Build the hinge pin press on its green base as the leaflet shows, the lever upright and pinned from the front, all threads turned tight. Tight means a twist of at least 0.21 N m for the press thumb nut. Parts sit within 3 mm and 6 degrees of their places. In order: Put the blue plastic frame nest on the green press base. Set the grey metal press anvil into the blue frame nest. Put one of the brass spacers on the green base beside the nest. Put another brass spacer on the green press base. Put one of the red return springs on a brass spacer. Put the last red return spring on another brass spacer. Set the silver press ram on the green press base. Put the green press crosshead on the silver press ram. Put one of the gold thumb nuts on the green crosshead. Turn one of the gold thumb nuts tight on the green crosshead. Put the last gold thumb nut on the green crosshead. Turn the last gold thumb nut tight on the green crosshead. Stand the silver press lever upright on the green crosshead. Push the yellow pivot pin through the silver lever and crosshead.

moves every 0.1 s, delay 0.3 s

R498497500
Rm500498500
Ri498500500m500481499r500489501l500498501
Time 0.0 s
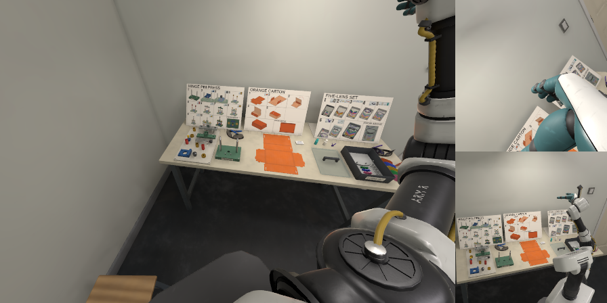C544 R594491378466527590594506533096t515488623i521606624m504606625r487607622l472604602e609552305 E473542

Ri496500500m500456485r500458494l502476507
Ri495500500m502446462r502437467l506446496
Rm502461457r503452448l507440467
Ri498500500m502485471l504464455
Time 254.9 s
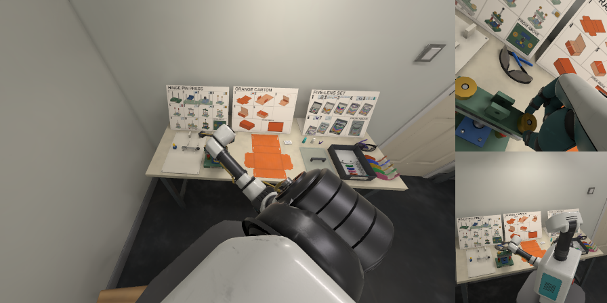C551 R499658390499600500512500599009t507530623i518563625m506544563r490542556l478541551e539628299 E459551

R501498498499505499500t518539481r500501500
R500498498500499500500
Rt520539480
hold
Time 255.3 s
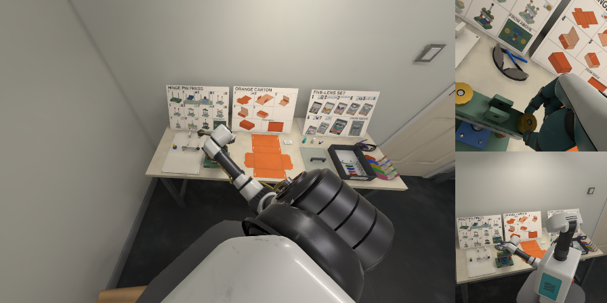C551 R499658390499600500520500598009t507530623i518563625m506545563r490542556l478542551e537628299 E459551

hold
hold
R500498499t512523492i501478491
Rt501502500i500498500
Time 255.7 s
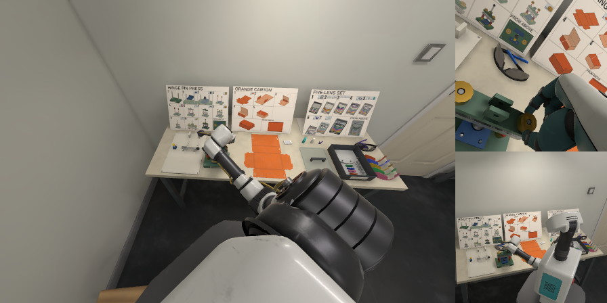C551 R499658390499600500518500598009t509530623i518563625m506545563r490543556l478542551e537628299 E459551

Rt500498500i501502500
Rt501497500i502504500
Rt503491500i500509500m500499502r500499502l500499501
Rt506492500i499510500m500499506r500497503l500498504
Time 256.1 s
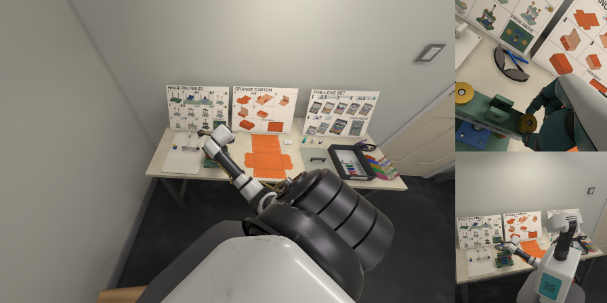C551 R499658390499600500518500598012t507528623i517564625m506545563r490543556l478542551e537628299 E459551

Rt505496501i498505500m500498507r500498506l501498506
Rt504500501i498500500m500500506r500500504
R499497499500498500500m500500505r500500503
R499495499500495500500m500501504r500500502l500500502
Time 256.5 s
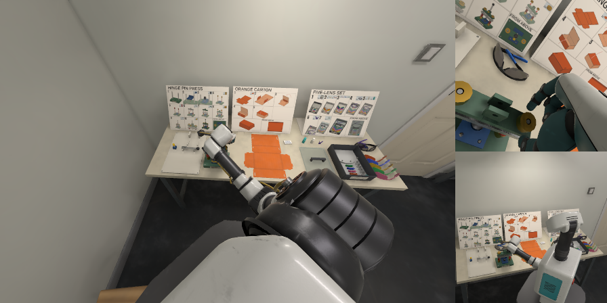C551 R499658390499600500519500598024t512520624i517574625m506543567r490541559l478540553e537628299 E459551

R500493499500491500500t501501500r500500502
R500491499500487500500r500500502l500500502
R500489499500484500500r500500502
R500488498500482499500
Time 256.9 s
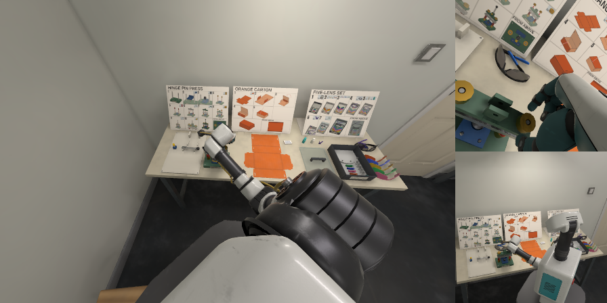C551 R499657390499600500514500599023t514520624i516573625m506543573r490541563l478539558e537628299 E459551

R501487498501484499500l501500501
R500485499500487500500
R500485499500491500500
R499487499
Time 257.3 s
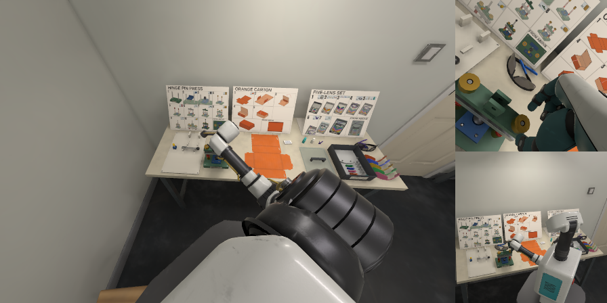C551 R499653390500600500491500600022t515521624i516573625m506544574r490541565l478539559e544626301 E459551

R499491499
hold
hold
hold
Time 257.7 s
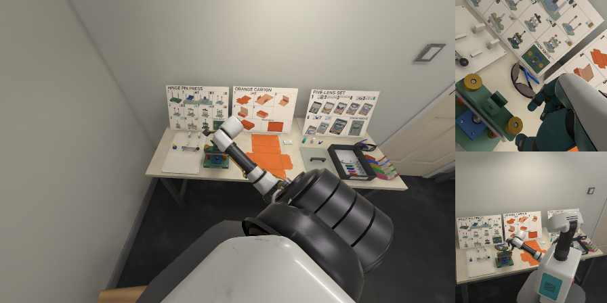C551 R499648390500600500480500598022t515521624i516573625m506544574r490541566l479539560e549624303 E459551

R500498499t500499500i500501500m500500501
Rt500493501i501509501m499501507
Rt500482501i501520501m498509530
Rt500473499i504523500m498536546
Rt500475498i506520499m500558539
Ri506513498m502544518
